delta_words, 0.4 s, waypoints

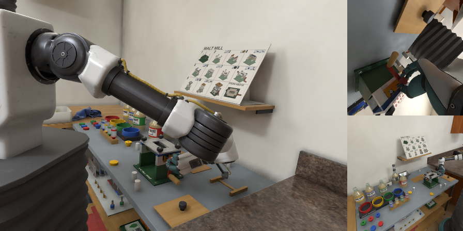R 27 362 802, -62 16 77, -66 42 -62, 15, tips 16 31 124, 25 60 125, 7 60 125, -10 43 56, -22 41 51. Base. Camera 471, 2 22 98, 100 -8 0

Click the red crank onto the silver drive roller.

R left 1 up 1 away 1 tipaway 0 close 14t501517494i497489496m499491496r500500500l500500500 B500500501
